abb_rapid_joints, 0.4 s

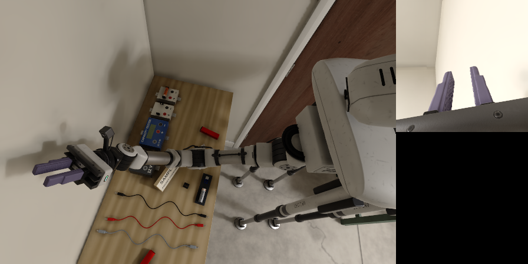R joints 5 59 -20 86 134 -16 -85, 890 186 605, 39 48 79, 80 -60 -4, 26. Torso joints 654. Base. Camera 624 292 1036, -6 -45 -89, -100 -3 8
MoveAbsJ [5.3,58.7,-19.6,85.6,134.2,-15.7,-85.3], vmax, fine, tool0;
g_MoveTo 25.9;
Set_torso [653.8];
Set_base [0.0,0.0,0.0];

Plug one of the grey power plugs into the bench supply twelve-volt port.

MoveAbsJ [20.2,67.6,-38.8,80.6,122.0,-36.4,-82.2], vmax, fine, tool0;
Set_torso [655.0];
Set_base [-0.1,0.2,0.0];
